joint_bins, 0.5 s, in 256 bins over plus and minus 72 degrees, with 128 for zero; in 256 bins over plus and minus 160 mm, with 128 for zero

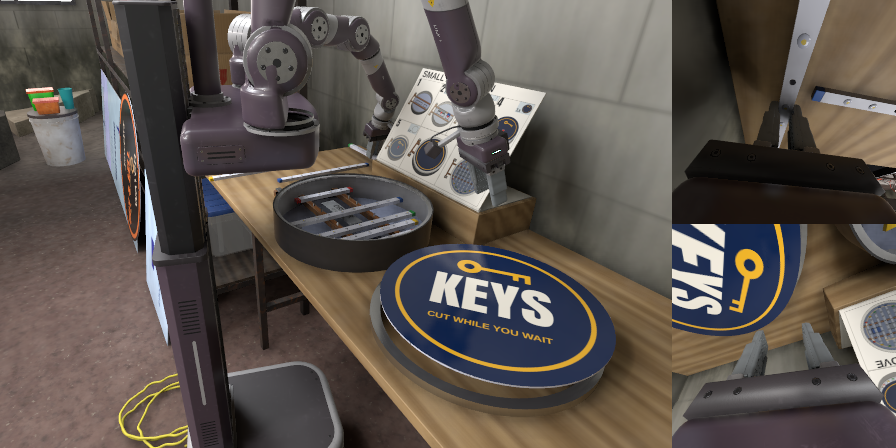R joints 12 3 62 88 47 7 -59, 458 -253 203, 37 1 -93, -1 100 1, 50. L joints 29 82 2 60 148 -34 -77, 489 500 34, -7 31 -95, -97 -25 -1, 17. Torso joints 871. Base. Camera -41 -923 530, 24 85 -46, 97 -26 2

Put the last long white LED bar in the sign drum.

128 128 128 128 128 128 128 135 132 85 148 174 93 155 135 0 128 128 128 128
